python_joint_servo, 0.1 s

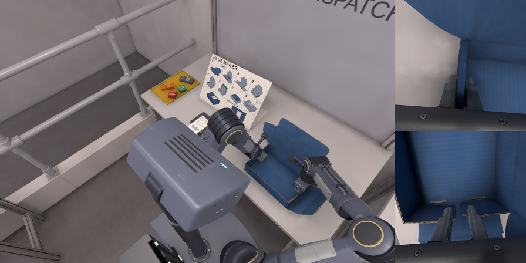R joints 8 40 33 100 -49 59 -39, 471 -114 885, 5 0 -100, 100 -2 5, 23. L joints -40 46 -35 118 20 -5 -8, 508 125 834, 54 -2 -84, -3 -100 0, 11. Torso joints 475. Base. Camera -48 -148 1831, 33 50 -80, 76 -65 -9
right.servo_j([0.140, 0.704, 0.569, 1.753, -0.847, 1.038, -0.683])
right.gripper.move(0.023)
left.servo_j([-0.692, 0.796, -0.608, 2.059, 0.348, -0.095, -0.144])
left.gripper.move(0.011)
torso.move(0.475)
base.move(0.000, 0.000, 0.000)

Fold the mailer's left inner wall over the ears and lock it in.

right.servo_j([0.140, 0.707, 0.570, 1.748, -0.846, 1.041, -0.686])
left.servo_j([-0.646, 0.825, -0.568, 2.054, 0.339, -0.128, -0.141])
left.gripper.move(0.009)
base.move(0.000, 0.000, -0.001)
